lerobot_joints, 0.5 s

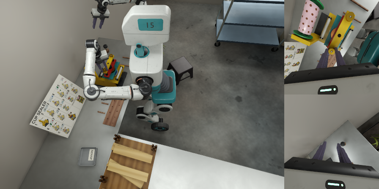R joints -24 110 51 108 -81 82 -86, 484 -382 311, 50 -1 -86, -75 -49 -44, 46. L joints 108 16 -76 99 -69 105 -159, 367 20 255, 0 0 -100, -92 -39 0, 26. Torso joints 251. Base. Camera -50 710 1209, 11 -45 -89, -99 -6 -9
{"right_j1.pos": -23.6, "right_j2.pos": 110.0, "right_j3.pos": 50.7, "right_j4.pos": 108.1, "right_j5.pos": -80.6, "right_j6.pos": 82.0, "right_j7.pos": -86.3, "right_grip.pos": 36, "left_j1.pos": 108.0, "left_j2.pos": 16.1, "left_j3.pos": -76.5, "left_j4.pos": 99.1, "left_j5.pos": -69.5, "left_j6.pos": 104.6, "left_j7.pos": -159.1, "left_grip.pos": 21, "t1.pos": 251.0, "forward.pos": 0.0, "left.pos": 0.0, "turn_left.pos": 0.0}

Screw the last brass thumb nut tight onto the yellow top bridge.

{"right_j1.pos": -23.6, "right_j2.pos": 110.0, "right_j3.pos": 50.7, "right_j4.pos": 108.1, "right_j5.pos": -80.6, "right_j6.pos": 82.0, "right_j7.pos": -86.3, "right_grip.pos": 36, "left_j1.pos": 108.0, "left_j2.pos": 16.0, "left_j3.pos": -76.5, "left_j4.pos": 99.1, "left_j5.pos": -69.4, "left_j6.pos": 104.5, "left_j7.pos": -159.0, "left_grip.pos": 29, "t1.pos": 251.0, "forward.pos": -0.1, "left.pos": 0.0, "turn_left.pos": 0.0}
